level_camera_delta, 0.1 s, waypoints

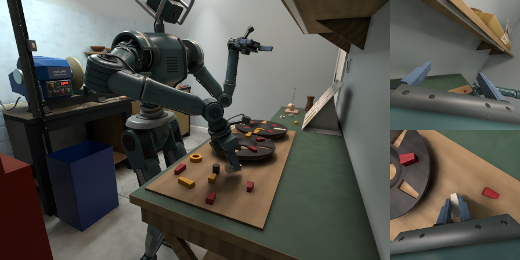R 133 329 656, 41 90 13, 31 0 -95, 18. L 295 -60 1067, 40 7 -91, -89 -22 -41, 110. Base. Camera 1228, 0 31 95, 100 -1 0

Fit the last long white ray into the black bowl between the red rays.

R517472516500514500482 L500500500 B501501500
